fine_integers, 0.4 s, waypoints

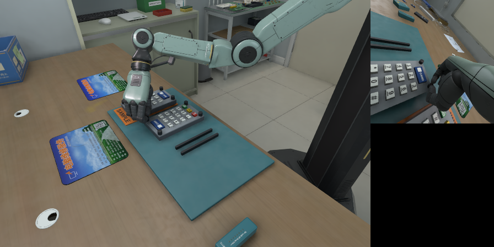R 749 55 40, 0 0 -100, 29 96 0, 0, tips 22 41 129, 24 69 131, 8 52 89, -13 49 79. Base. Camera 656 705 522, -6 -78 -62, -100 9 -2
74885,5490,4042,4578,31061,-71,25,2178,4133,12894,2448,6892,13128,826,5242,8926,-1350,4880,7916,0,0,0

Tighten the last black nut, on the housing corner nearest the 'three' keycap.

74833,5327,3869,12930,28594,14,0,2307,4840,12566,2548,6192,12728,830,5168,8227,-1348,4885,7311,-1,-1,-4
